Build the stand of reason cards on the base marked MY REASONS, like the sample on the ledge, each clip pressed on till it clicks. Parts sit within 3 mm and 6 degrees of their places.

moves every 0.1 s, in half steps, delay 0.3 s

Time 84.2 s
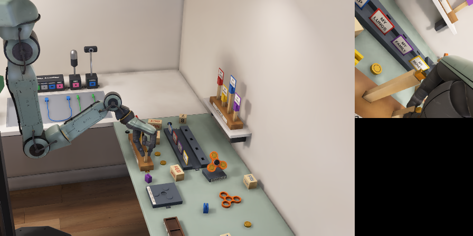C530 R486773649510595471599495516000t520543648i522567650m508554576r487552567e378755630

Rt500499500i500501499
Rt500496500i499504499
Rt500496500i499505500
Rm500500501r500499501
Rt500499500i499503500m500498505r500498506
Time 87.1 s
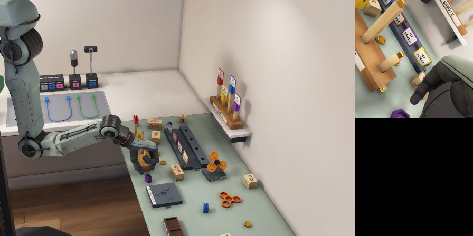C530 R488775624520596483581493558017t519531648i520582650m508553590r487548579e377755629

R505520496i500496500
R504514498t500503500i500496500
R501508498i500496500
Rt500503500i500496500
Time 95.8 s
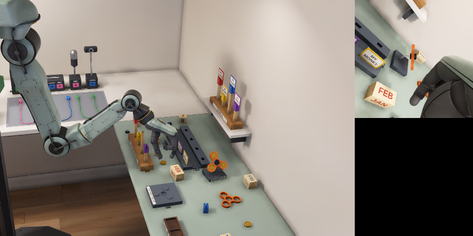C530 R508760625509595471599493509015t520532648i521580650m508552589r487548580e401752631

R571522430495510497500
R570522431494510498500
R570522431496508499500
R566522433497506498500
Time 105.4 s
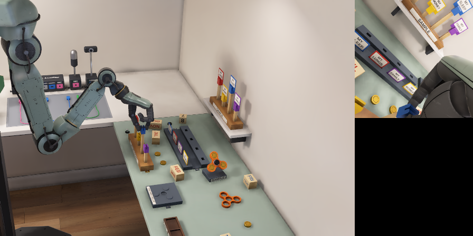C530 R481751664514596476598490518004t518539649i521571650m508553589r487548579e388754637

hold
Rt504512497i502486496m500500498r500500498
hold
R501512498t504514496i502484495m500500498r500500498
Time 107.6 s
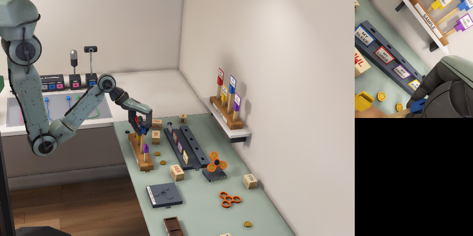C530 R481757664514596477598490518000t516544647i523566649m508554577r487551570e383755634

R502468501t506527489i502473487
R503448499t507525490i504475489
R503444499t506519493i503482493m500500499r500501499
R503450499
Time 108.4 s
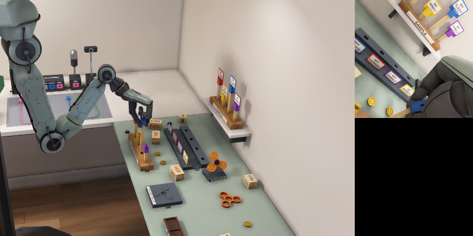C530 R481745664514596477598490518000t517544647i523567649m508554575r487552567e392754638

hold
hold
R500510500
R499520502502500497500
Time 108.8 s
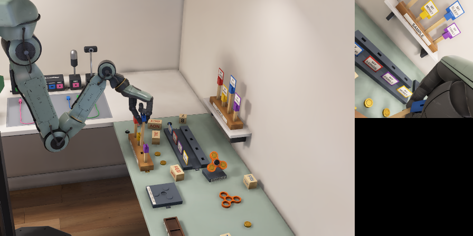C530 R481743664514596477598490518000t517544647i523567649m508554575r487552567e394753640

R497528501503500495500
R497530501503502495500
R497526501503502495500
R497520501503500495500
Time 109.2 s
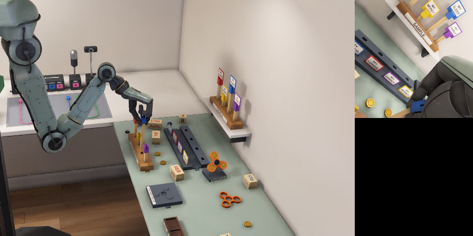C530 R481745665515596477598489518000t517544647i523567649m508554575r487552567e392754639

R500510500
hold
R500500500
hold
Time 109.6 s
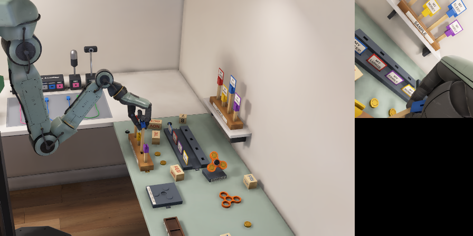C530 R481751665518596479597485517000t517544647i523567649m508554575r487552567e385755635

hold
R500504500
R500510500502502501500
R498512499
R498510499t508519493m500500501
R500510500
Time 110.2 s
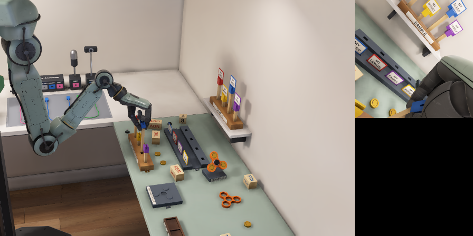C530 R481751665518596479597485517000t517544647i523567649m508554575r487552567e384755635

R500510500
R500510500
R500510500
R500510500
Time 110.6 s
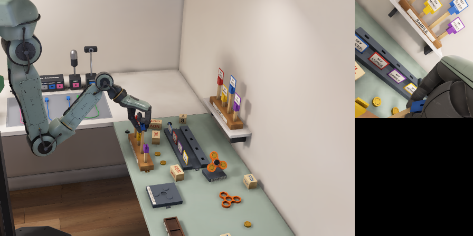C530 R481754665518596480598485516000t518544647i523567650m508554575r487552567e383755634

R500510500
R500510500
R500510500t506518494i502484494
R500506500t502508498i500493498
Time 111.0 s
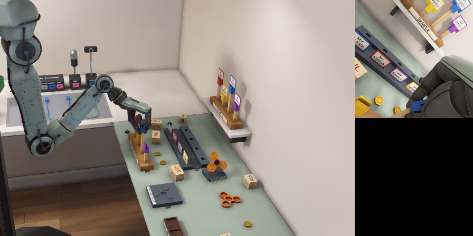C530 R481756665518596480598485516000t518544647i523567650m508554575r487552567e381755633

R500500500t500499500i499500500
Ri499500500
Rt501499500i501500500
Ri501501500
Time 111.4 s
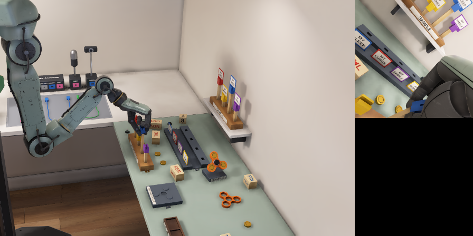C530 R481757665518596480598485516000t518544647i524567650m508554576r487552567e380755632

Rt501499500i501502500
Rt501495500i499507499m500499502r500499502
Rt501489500i497511499m500501505r500497507
Ri497510500m500498510r500497508
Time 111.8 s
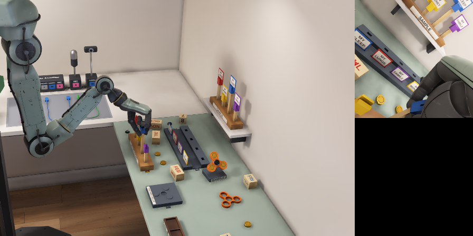C530 R481757665518596480598485516001t518542648i523569650m508554576r487552567e381755632

Rt501494501m500498509r500497508
Rm500499507r500499506
Rm500500503r500500505
Rm500500503
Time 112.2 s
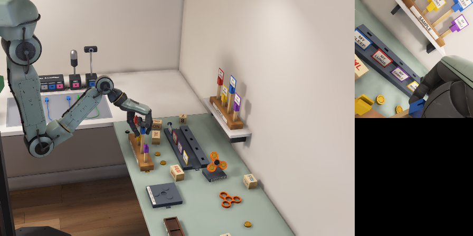C530 R481757665518596480598485516014t519533648i521579649m508554581r487549572e380755632

Rm500501504
R500494500m500501504
R501486498501498503500m500501504
R502472497503496507500
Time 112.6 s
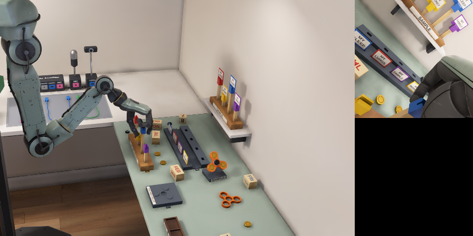C530 R481757665518596480598485516016t519531649i521581650m508552587r487549579e381755632

R502458497503494509500m500500499
R502454497505494511500
R502460497505496511500
R501472498503498507500
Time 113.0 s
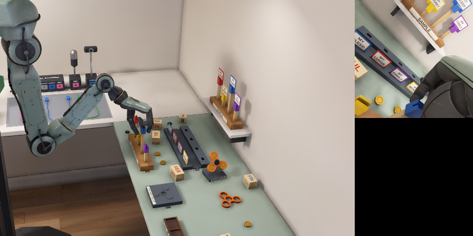C530 R481754664516597481598487518016t519531649i521581650m508552591r487549580e384755634

R500488500
R500498500499500502500
Rt500501500
Rt500504500i500497500
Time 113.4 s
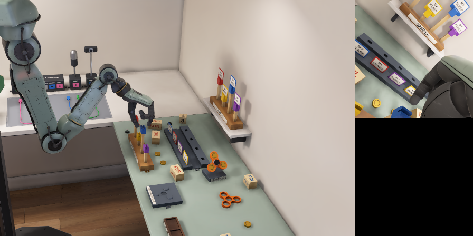C530 R481746664510598485598493521016t519531649i521581650m508553590r487549580e393753638

Rt500506500i500496500
Ri500496500
Rt500505500i500496500
Rt500505500i500496500
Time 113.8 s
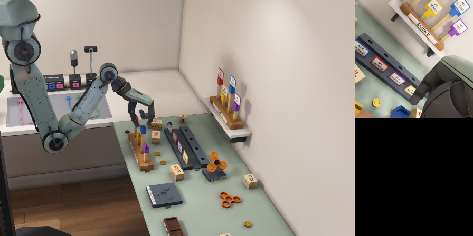C530 R481745664510598484598494521015t519532649i521580650m508553590r487549580e394753638

Rt500505500i500496500
Rt500505500i501495500
Rt500505500i501495500
Rt500505500i501495500
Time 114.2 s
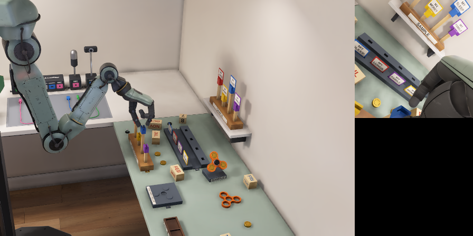C530 R481745664510598484598494521006t520539649i521575650m508552590r487549580e394753638

Rt500505500i500495500
Rt500505500i500495500
Rt500505500i501495500
Rt500501500
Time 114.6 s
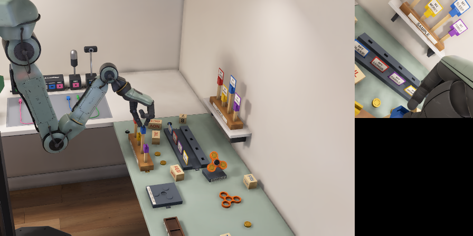C530 R481745664510598484598494521000t520545649i522569650m508552590r487549580e394753638

Rt501510497i502490497m500500498r500500499
Rt502521492i503479492m500499496r500500496
Rt501513496i502488496
Rt500504499i500496499m500500496r500500496
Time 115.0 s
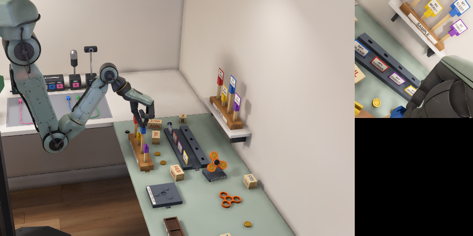C530 R481745664510598484598494521000t520549649i522565651m508552590r487549580e394753638

Ri501497499m500500496r500500497
Rt500503498i500497499m500500496r500500497
Ri501497499m500501498r500501498
Rm500501500
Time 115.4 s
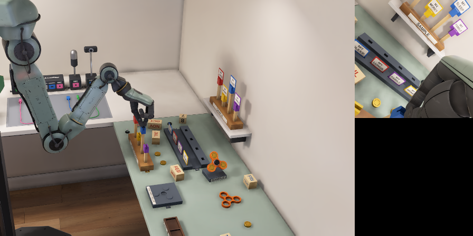C530 R481745664510598484598494521000t519550649i522564651m508552585r487549576e394753638

R500502500
R500506500
R500510500
R500512500
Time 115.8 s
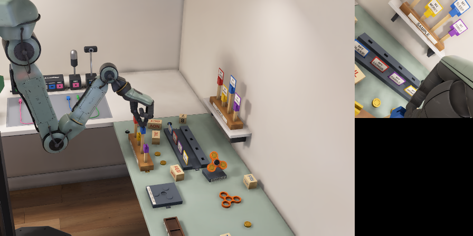C530 R481745664510598484598494521000t519549648i522564651m508553582r487550573e394753638

R498516499t501509497i501492497r500500501
R498524499t502521492i503481492m500500499
R498530499t504531486i506470485m500500497r500500498
R498536499t504529488i505473487m500500496r500501497
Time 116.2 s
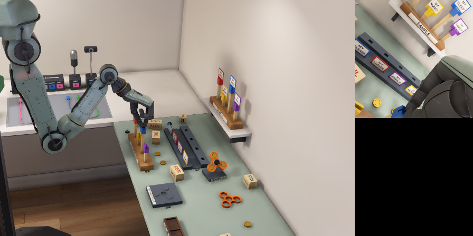C530 R481746664510598484598493521000t519549648i523564650m508553583r487550573e393753637

R500540500t505526489i505475488
R500544500t505527489i505473488m500501497r500501498
R500546500t506528488i506472487r500501498
Rt506529488i506471486
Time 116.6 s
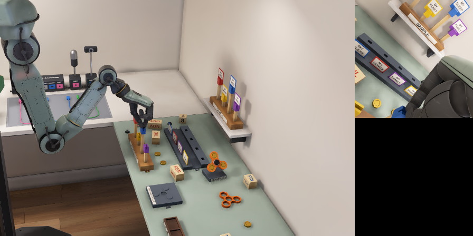C530 R481747664512598485598491520000t517551648i522563650m508553580r487550571e391754637

R499546497t506529487i506469485m500500499
Ri506468484r500500499
Rm500500499
R499538497
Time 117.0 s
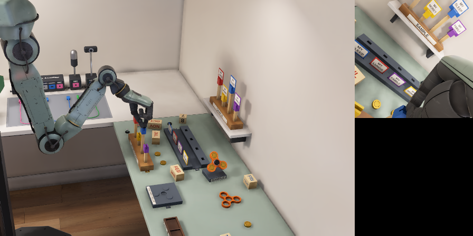C530 R481747664513598485597490520000t517553648i522564651m508554577r487552569e391754637

R501524498
R503508499t506529486
R501492498
R514484504
R537486517496500499500t506528487i505470485
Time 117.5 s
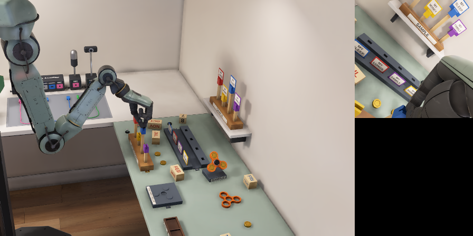C530 R481747664511598485598492520000t517552648i523564650m508554576r487551568e392754637

R558502529491502496500t505525489i504473487m500500501
R574522537486502493500t504510495i502488494m500499505r500498505
R582534540481502489500t503492500i499505499m500498509r500499508
R583538541480502487500t502486501i498511500m500500508r500498510
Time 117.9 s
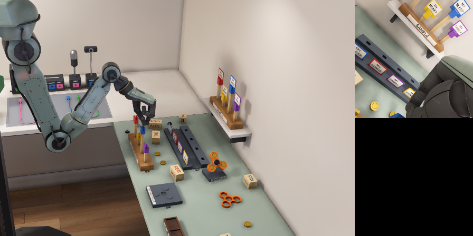C530 R485745665510598483598494521000t517553648i523563650m508554576r487551568e398752640

R580542542480504487500m500500508r500499508
R579546541480504487500m500500506
R568552536480502487500
R549562523483500489500i499501500
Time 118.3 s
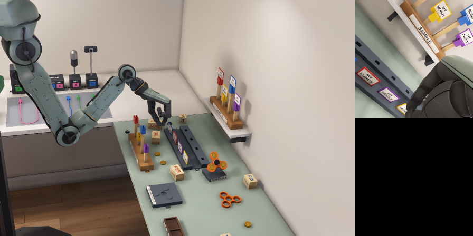C530 R502751673515594470598491520000t519547648i523567649m508552584r487550575e405750646

R531562508491500492500
R516552494
R507536490499500497500
R502516494
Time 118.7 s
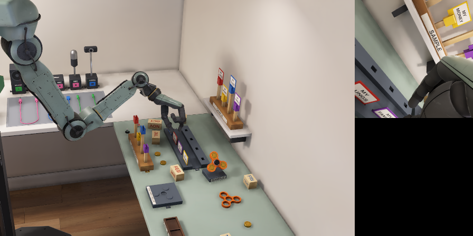C530 R517762680521587456597486519006t520538649i521574650m508552590r487549580e410747652

hold
hold
R503514492
R507528486t500502500i500498500
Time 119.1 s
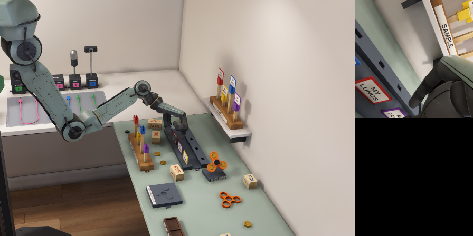C530 R519770679522586454597485519006t520538649i521574650m508552590r487549580e408747651

R508530484t500506500i501495500
R506524487i501495500
R504520491t500505500i501494500
R503514492t500505500i501495500
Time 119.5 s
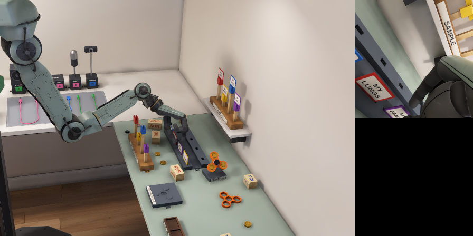C530 R520773677523586454597485519006t520538649i521574650m508552590r487549580e408748650

Rt500505500i501495500
R501502498t500505500i501494500
Rt500502499i500497499
Rt501507497i501492497m500500497r500500498
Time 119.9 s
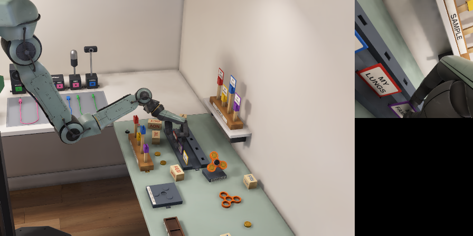C530 R521777675523586454597484519000t520545649i522568650m508552590r487549580e407748648

Rt502512495i502487494m500499496r500500496
R500492500t502516494
R498482499t502519494i502488495m500500496r500500496
R500472500t501516495i502486495m500500496r500500497
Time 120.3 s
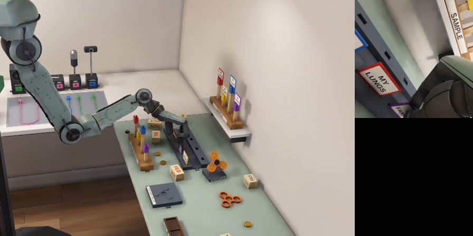C530 R521777675523586454597484519000t519546649i523563650m508552589r487549580e407748648

R500470500t502514496i502484495m500500496r500500497
R500480500m500500496r500500497
hold
Rm500500496r500501497
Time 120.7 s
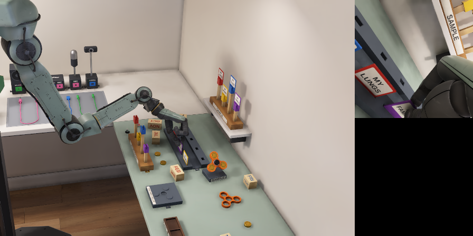C530 R521774675523586454597484519000t519550648i522565651m508552584r487549575e408748649

hold
R500496500m500501497r500501497
R500476500
R495454497m500501498r500501498
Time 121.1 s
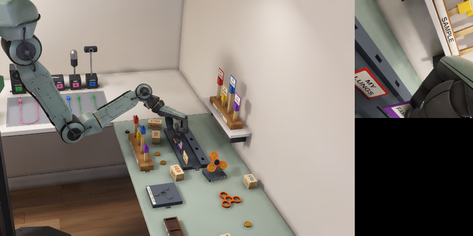C530 R521771675523586454597484519000t519549649i522564651m508552580r487549572e408748649

R476442482501500498500
R453442466
R436448455499500497500
R430456451
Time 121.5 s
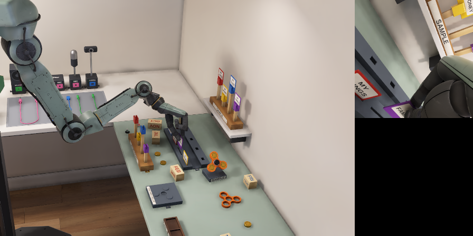C530 R521766675523586455597484519000t519549649i522564651m508553577r487550569e409747649

R427462447501502498500
R429466448
R429466448500502500500
R429468448500502500500
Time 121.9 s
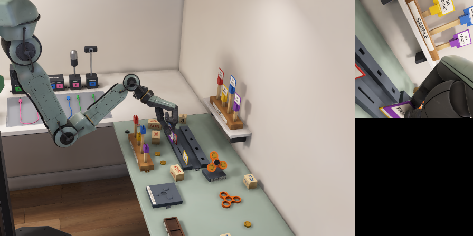C530 R508754666525586455596482519000t519549649i522564651m508553576r487551568e401751644

R432476450500502500500
R441490458500502500500
R465514477
R488532492
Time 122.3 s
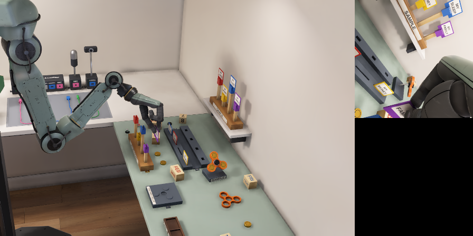C530 R493747655526586456596480519000t519549649i522564651m508553576r487551568e390754637

R500526500
hold
R500502500
hold
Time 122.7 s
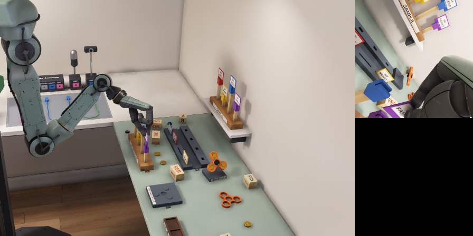C530 R485748649526586457596479518000t519549649i522564651m508553576r487551568e381755632

hold
R500504500498500499500
R500508500
R500510500498502499500
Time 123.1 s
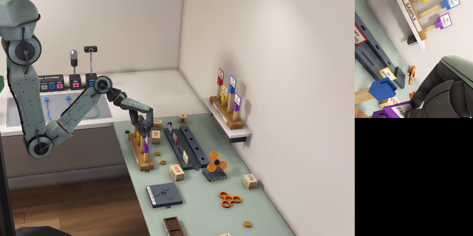C530 R485750649526586456596480518000t519549649i522564651m508553576r487551568e380755632

R500510500
R502510501500500500500
R500510500
R500510500t504514495i503484494m500501500r499501499
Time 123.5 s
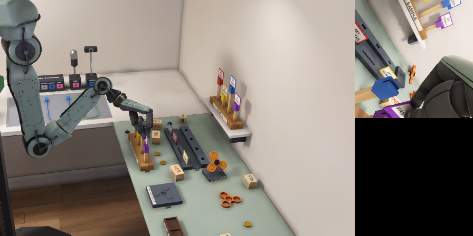C530 R485751649526585455596479517000t519549649i522564651m508553576r487551568e379755631

R500510500
R500510500
R500508500t503511497i502488496
Rt500504499i500496499
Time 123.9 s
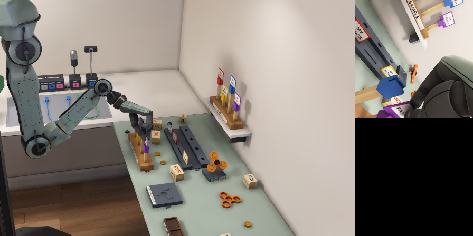C530 R485753649526585455596479517000t519549649i522564651m508553576r487551568e378755631

Rt500499500i499500500
R501502498i499500500
Rt501499500i500500499
Rt501499500i500501500
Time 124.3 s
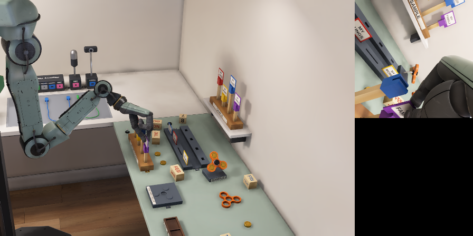C530 R485755649526585455596479517000t519549649i523565651m508554576r486552567e377755630

Rt501497499i500504499
Rt501494499i499510498m500499504r501498504
Rt501493499i499512497m500499507r501499506
Rt500495500i499507499m500498506r500499506
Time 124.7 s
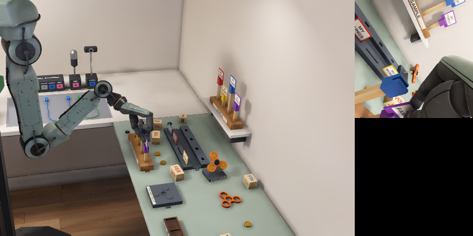C530 R485755649526585455596479517000t519545649i522564651m508554576r486552567e377755630

Rt500499500i500501501m500497506r500499507
Rt500501501i500498502m500498505r500499506
Rr500498505
Rr500499503
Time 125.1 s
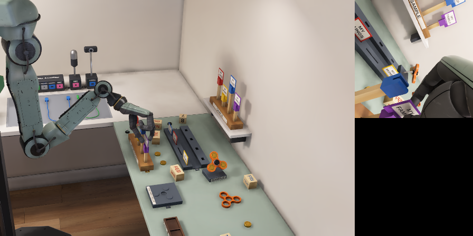C530 R485755649526585455596479517005t520539648i521574648m508553582r487550572e377755630

Rm500501502
hold
Rm500501502
Rm500501502
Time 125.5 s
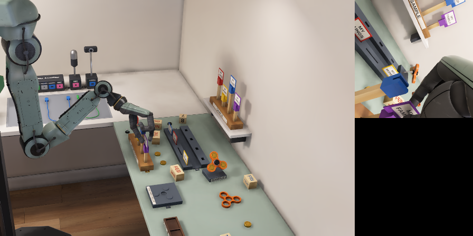C530 R485755649526585455596479517002t520540649i521573650m508550587r486548579e377755630

hold
hold
hold
hold
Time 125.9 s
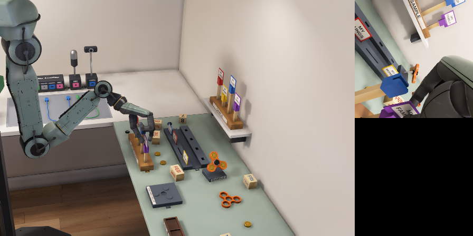C530 R485755649526585455596479517003t520540649i521573650m508552589r486548579e377755630

hold
hold
hold
hold
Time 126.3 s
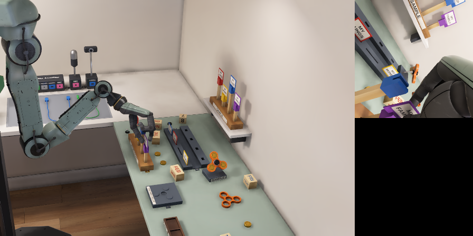C530 R485755649526585455596479517003t520540649i521573650m508552590r486548579e377755630

hold
hold
hold
R498494503
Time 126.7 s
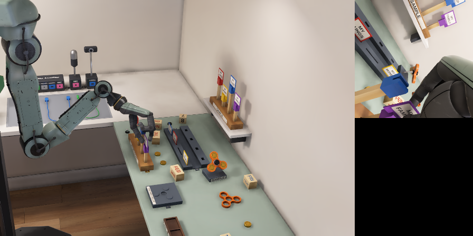C530 R485755649526585455596479517003t520540649i521573650m508552590r486548579e377755630

R494486508t500498500i500502500
R492476512
R493468514
R504462519
